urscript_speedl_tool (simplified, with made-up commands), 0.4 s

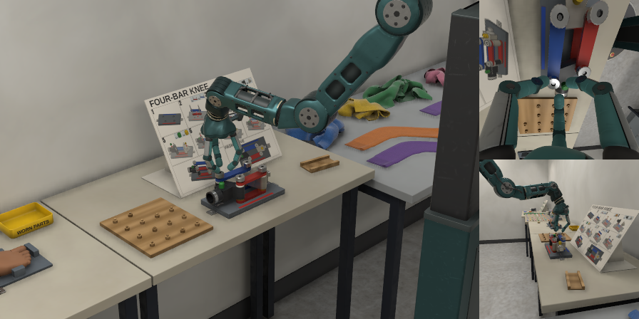R -56 933 1950, 8 99 -7, 31 -10 -94, 31, tips 0 -27 152, 19 11 151, -19 11 151. Base. Camera 1052, 0 42 91, 100 1 0

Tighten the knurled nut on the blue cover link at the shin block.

speedl(in_tool([-0.004, -0.004, 0.003, -0.04, 0.01, -0.45]), a=5)
rq_move(196)
set_thumb([0.000, 0.000, 0.003])
set_index([0.007, 0.006, 0.003])
set_middle([-0.006, 0.006, 0.002])
set_base([0.000, 0.000, 0.000])
